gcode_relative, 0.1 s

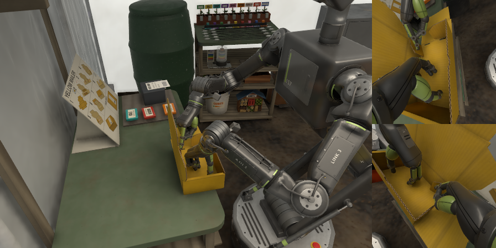R 464 -71 821, -7 27 -96, 89 45 6, 0, tips 26 82 90, 24 111 122, 5 37 69, -9 35 64, -20 35 59. L 459 80 803, -5 17 -98, -45 88 18, 50, tips 15 -15 124, 24 -80 125, 7 -79 125, -10 -40 66, -21 -39 60. Base. Camera 639 728 1504, -15 -79 -59, -98 22 -3

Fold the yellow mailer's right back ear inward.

T1 G91 G1 X-8.3 Y-8.6 Z7.1 A3.3 B1.9 C-1.1 S0.0
T1 M100 (index) 0.1 -1.1 1.2
T2 G91 G1 X0.0 Y0.0 Z0.0 A0.0 B0.0 C0.0 S57.1
